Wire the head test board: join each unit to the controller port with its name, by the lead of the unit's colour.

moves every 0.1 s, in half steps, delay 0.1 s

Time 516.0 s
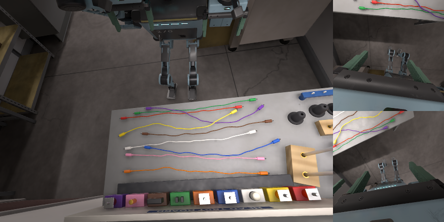C565 R463595373500600500400500510110e405577405 L540615378500600500400500509110e606577416

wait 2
L501500497498500501500
L503500494497500502500
L503500489495500503500e505500509
L504500486491500505500e506498515
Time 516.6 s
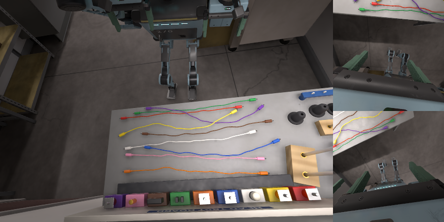C565 R463595373500600500400500510110e405577405 L541615377499600498400499509110e606577416

L506498483488500507500e510500517
L509496476486502508500e513502518
L512496472483502507500e514502520
L514496469482502508500e516504523
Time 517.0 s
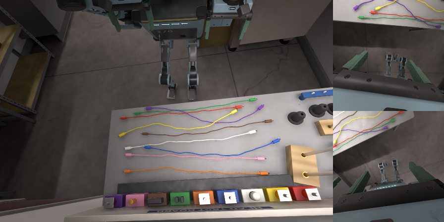C565 R463595373500600500400500510110e405577405 L542614373494599489401495510110e608577419

L515494466478502510500e518506527
L518490462475504509500e519506529
L522486458473504509500e522508531
L525484456471506510500e523512533
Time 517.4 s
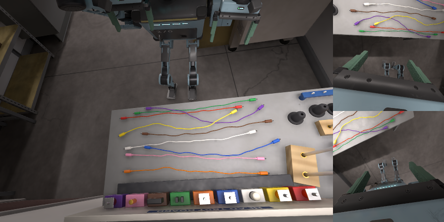C565 R463594373500600500400500510110e405577405 L547612364486594470402490514110e613579426

L527482455468508509500e527516535
L531478454463508507500e526518538
L535474452460508507500e529522539
L536472454460510507500e528524537
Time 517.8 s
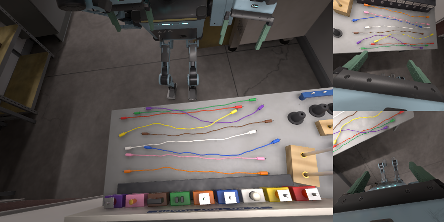C565 R463595373500600500400500510110e405577405 L552608355479584451403489522110e617581432

L537468456459512505500e528528537
L538464458455514503500e528532537
L538462462452514500500e529536534
L534462467451514498500e530540531
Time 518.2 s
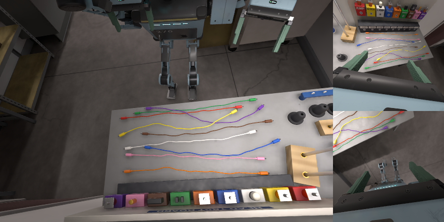C565 R463595373500600500401500510110e405577405 L561601345471564429406495534110e623588440

L531460470450516497500e528544528
L528458477447518496500e526548525
L522456483446518494500e525550520
L515456489444518491500e522550515
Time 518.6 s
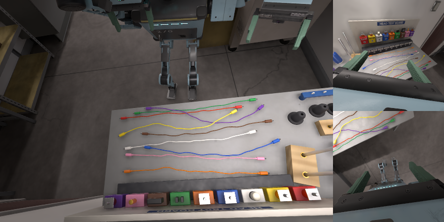C565 R463595373500600500401500510110e405577405 L568591339461530413412516545110e631600447

L505456497440518488500e522554510
L497452506435520487500e521558504
L485452518431520484500e519560496
L474448531426520480500e515558489
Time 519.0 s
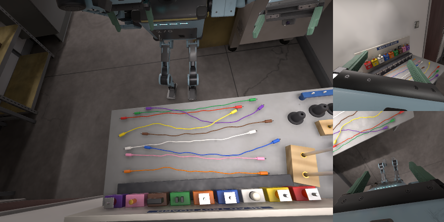C565 R463595373500600500400500510110e405577405 L568582340451498413421543543110e634609448

L463444544420520472500e512552484
L460442555414514466500e508542482
L459446565413508465500e504534479
L454458572415506461500e504532479
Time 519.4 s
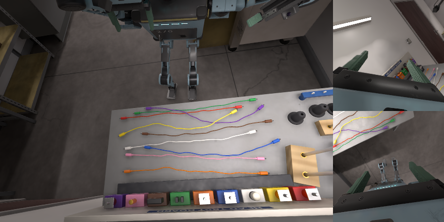C565 R463595373500600500400500510110e405577405 L560571350437463432439578514110e637620445

L449470580415506461500e504534475
L445486585414508462500
L443502590412510463500
L442518591412510463500
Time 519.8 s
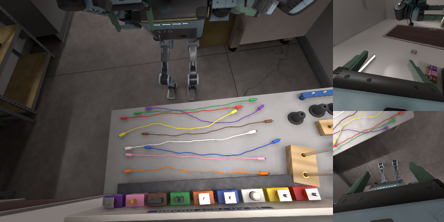C565 R463595373500600500400500510110e405577405 L549565367421450465464585461110e637626440

L443534590415510464500
L448550585415512464500
Re498500501 L452562581415514464500e494516465
L456574571415516464500e491510464
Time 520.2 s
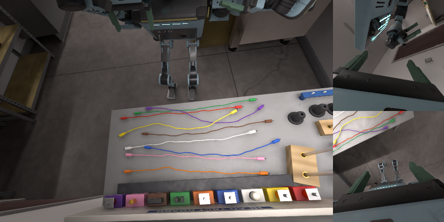C565 R463595373500600500400500510110e405577405 L537573386407464501479552417110e637631433

L459586565414516462500e493506463
Re499498503 L467598551418518462500e492504466
L480598537424520463500e491500464
L487600526424520463500e492498466
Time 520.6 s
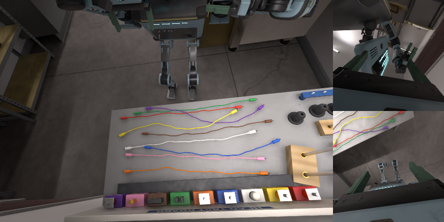C565 R463595373500600500400500510110e405577406 L528592399403500524476501403110e635632426

L494600513425520462500e490496467
L503596501430520462500e487494466
L509592488433522460500e490492467
L516582479438522460500e486488464
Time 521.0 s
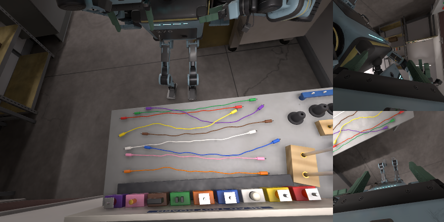C565 R463595373500600500400500510110e405577406 L528616400415546526453457423110e632631417

L522574469440520460500e487488469
L527566462443518461500e487488473
L531556457448518461500e485486478
L534546455449518460500e488482479
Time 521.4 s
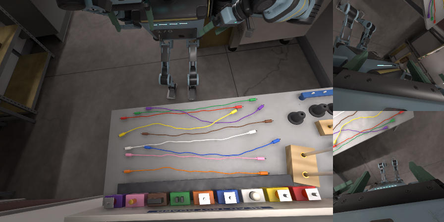C565 R463595373500600500400500510110e405577406 L532629394433574513432448449110e630629413

L535534452452516461500e488482479
L535524452458512462500e486480480
L535516452461510465500
L534508455464510465500
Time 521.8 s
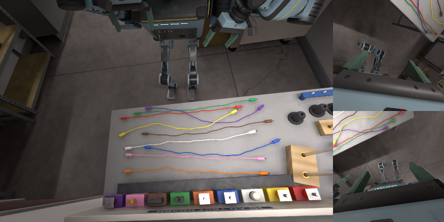C565 R463595373500600500401500510110e405577406 L540636384458590490414457474110e627625408

L532502456468508468500e488486484
L530496460471506470500e488482486
L530492464474506471500e490482490
L528490468477504472500e490482490
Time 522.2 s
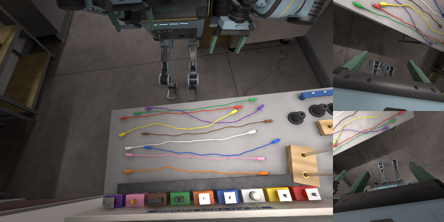C565 R463595373500600500401500510110e405577406 L547636374481593469403477488110e624621404

L524488473479502475500
L521486476482502480500
L519488480486502483500
L516488484488502484500
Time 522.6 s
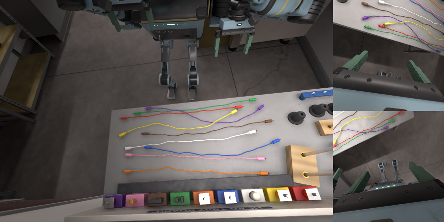C565 R463595373500600500401500510110e405577406 L552634369494590457401490492110e623619403

L513490486489500485500
L510492490491500489500
L508494493493500492500
L504494495
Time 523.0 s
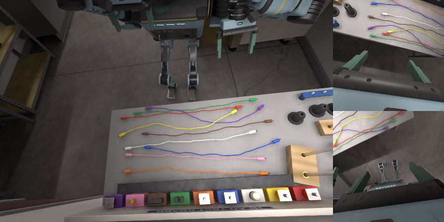C565 R463595373500600500400500510110e405577406 L555631366503587451400500492110e622618401

hold
L500500500
hold
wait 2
B504501502
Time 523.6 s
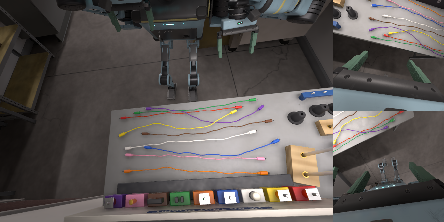C565 R463595373500600500400500510110e405577406 L555631366504587450400500492110e621618401

B515504506
B528508511
B540512516
B550514520
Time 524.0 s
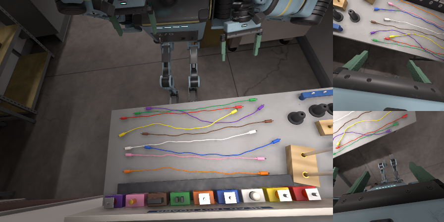C565 R467594365500600500400500508110e407577398 L559631360505587450400500490110e624617398

B557516523
B559517524
B559518524
B556517523
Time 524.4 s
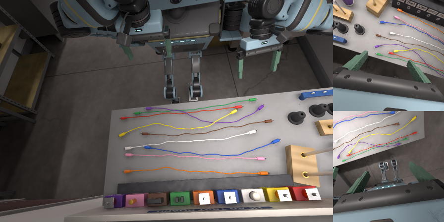C565 R479595337500600500400500501110e417577369 L571631339508587451401500483110e633618382

B550515520
B540512516
B529508512
B516504507
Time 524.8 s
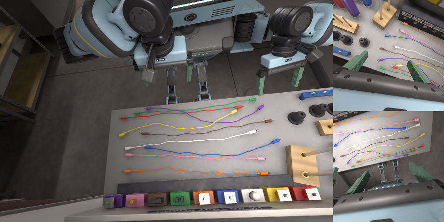C565 R492595315500600501400500495110e429577342 L584632322511587452403500478110e644618369

hold
hold
hold
hold
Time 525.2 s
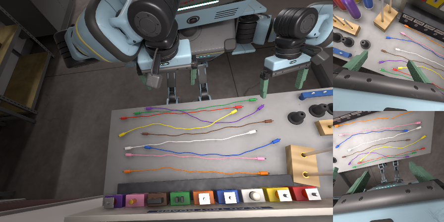C565 R493594314500600500400500494110e431577337 L585631321511587452403500477110e645618366

hold
hold
hold
R486514492492510502460 L494498494500492500460e492488491
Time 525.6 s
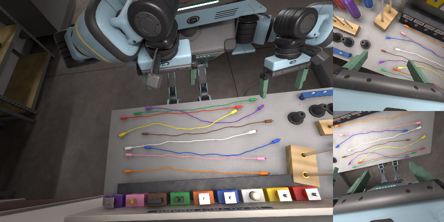C565 R493595314500600500400500494110e431577337 L585631321511587452403500477110e645618366

R469532483484522504460 L488498486500484500460e482474480
R457542476480526505460 L476498479500480500460e474472467
R451546475481526506460 L469496474499480498460e466464462
R451548475481526506460 L467496471499480498460e462460462
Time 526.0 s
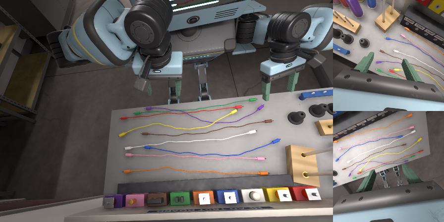C565 R486602310496599489401497510066e424578338 L581631317517587454406500466071e642613362

R453550474481526506471e453528495 L468494468498480501465e459470461
R451550475480526505500e458538487 L465494467498480501500e457476458
R450548473481524504500 L465496467500482500500e456478459
R450548473482524505500 L463496468500482500500e452470465
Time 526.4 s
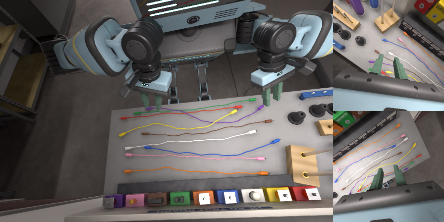C565 R476613304488596476405495530030e414584337 L574630311524587456412500452029e634606353

R449548476481526506500 L464496470500480500500e455464473
R449548476481526506500 L467496471497480499500e455470473
R452546477481526506500 L471496473497480499500e457480474
R458542478481526506500 L476498479500482500500
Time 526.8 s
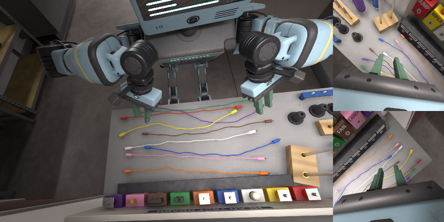C565 R464624298477591465414497550030e405589339 L566629303531586460422500438029e621599345

R465532483482524505500 L485498486500482500500
R481516490488514502500 L493498492
R495506499
L501500502500500500500
